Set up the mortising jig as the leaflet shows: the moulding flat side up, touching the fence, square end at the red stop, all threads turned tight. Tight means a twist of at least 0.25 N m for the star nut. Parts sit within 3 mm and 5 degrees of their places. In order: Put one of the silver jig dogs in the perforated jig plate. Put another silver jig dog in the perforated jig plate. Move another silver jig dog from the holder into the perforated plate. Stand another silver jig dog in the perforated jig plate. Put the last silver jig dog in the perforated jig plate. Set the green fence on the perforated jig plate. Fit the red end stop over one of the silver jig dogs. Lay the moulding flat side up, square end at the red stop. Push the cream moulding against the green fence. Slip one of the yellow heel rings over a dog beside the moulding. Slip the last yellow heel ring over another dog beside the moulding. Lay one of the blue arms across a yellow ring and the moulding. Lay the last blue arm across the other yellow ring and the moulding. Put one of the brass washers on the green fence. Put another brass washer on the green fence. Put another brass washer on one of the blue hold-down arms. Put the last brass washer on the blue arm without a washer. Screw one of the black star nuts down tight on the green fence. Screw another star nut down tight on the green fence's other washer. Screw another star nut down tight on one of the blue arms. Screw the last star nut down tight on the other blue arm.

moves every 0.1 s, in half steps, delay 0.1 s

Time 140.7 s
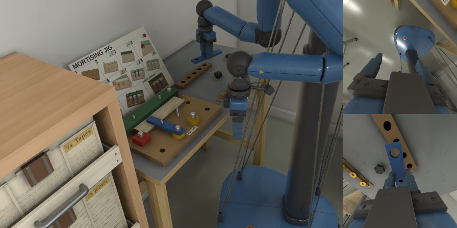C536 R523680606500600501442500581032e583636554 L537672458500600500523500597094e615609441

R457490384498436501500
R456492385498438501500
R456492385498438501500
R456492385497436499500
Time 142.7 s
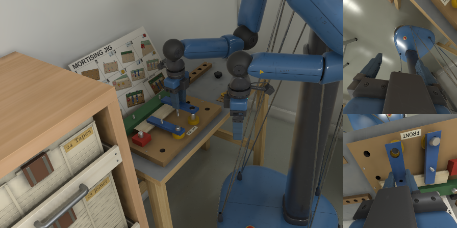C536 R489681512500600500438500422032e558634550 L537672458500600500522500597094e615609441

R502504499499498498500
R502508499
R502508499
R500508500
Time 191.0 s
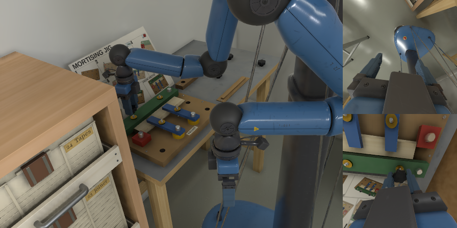C536 R444679506500600500466500406036e522635504 L519672396500600500506500600094e599609392

R500500500
R500500500500500500500
hold
R500504500
R499508498
R499510498
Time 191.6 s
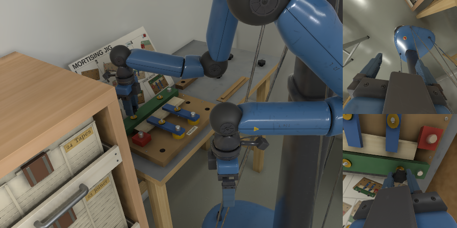C536 R444679506500600500467500405036e523635504 L519672396500600500506500600094e599609392

R500510500
R500510500
R500510500
hold
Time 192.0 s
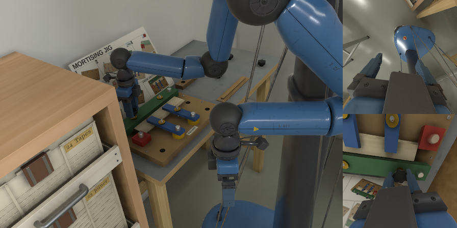C536 R444682506500600500467500405036e523635504 L519672396500600500506500600094e599609392

hold
R502500499500548500500
R500500500500598500500
R500500500500614500500
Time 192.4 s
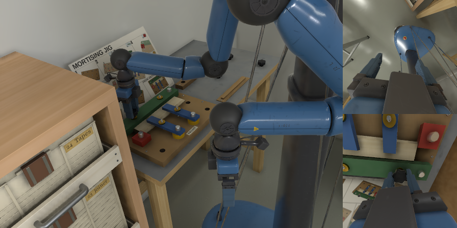C536 R444682506500600500454500411036e523635504 L519672396500600500506500600094e599609392

R499500498500616500500
R499500498500616500500
R499500498500612500500
R499500498500584500500
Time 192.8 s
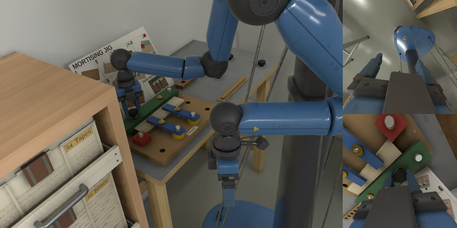C536 R444683506500600500402500478036e523635504 L519672396500600500506500600094e599609392

R499500498500554500500
R499500498500540500500
R499500498500538500500
R499500498500538500500
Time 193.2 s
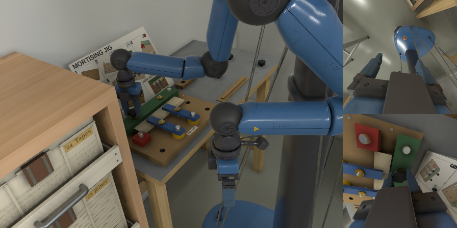C536 R444683506500600500404500527036e523635504 L519672396500600500506500600094e599609392

R499500498500544500500
R499500498500572500500
R499500498500600500500
R499500498500612500500
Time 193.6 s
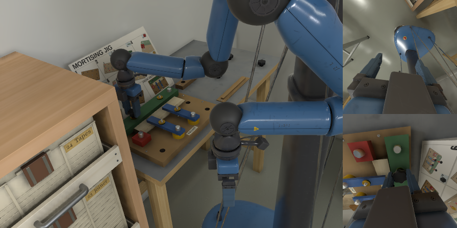C536 R444683506500600500422500562036e523635504 L519672396500600500506500600094e599609392

R499500498500610500500
R500500500500584500500
R500500500500556500500
R500500500500542500500
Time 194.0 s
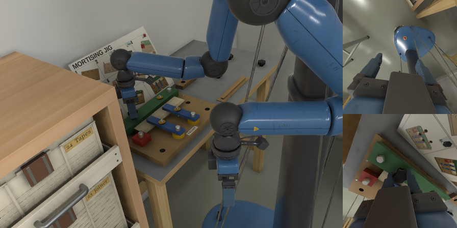C536 R444683506500600500486500599036e523635504 L519672396500600500506500600094e599609392

R500500500500538500500
R500500500500538500500
R500500500500544500500
R500500500500570500500
